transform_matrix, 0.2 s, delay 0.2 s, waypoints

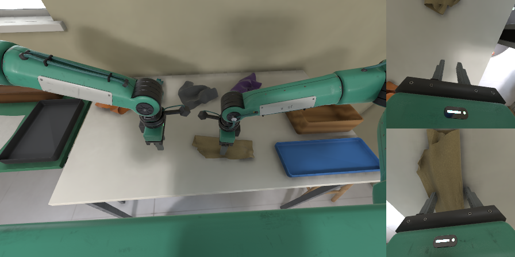R 464 -140 17, 0 0 -100, 99 -16 0, 71. L 433 93 95, 0 0 -100, -100 5 0, 31. Head -3 53. Camera 130 -4 572, 60 -3 -80, -5 -100 0
right matrix: 0.158 0.987 -0.002 0.464 0.987 -0.158 0.000 -0.140 0.000 -0.002 -1.000 0.017; gripper: 0.071
left matrix: -0.049 -0.999 0.001 0.433 -0.999 0.049 -0.003 0.093 0.003 -0.001 -1.000 0.095; gripper: 0.031
head: -0.050 0.923

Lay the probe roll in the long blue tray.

right matrix: 0.149 0.989 -0.006 0.467 0.989 -0.149 0.001 -0.139 0.000 -0.006 -1.000 0.017; gripper: 0.053
left matrix: -0.050 -0.999 -0.001 0.432 -0.999 0.050 -0.006 0.093 0.006 0.000 -1.000 0.095
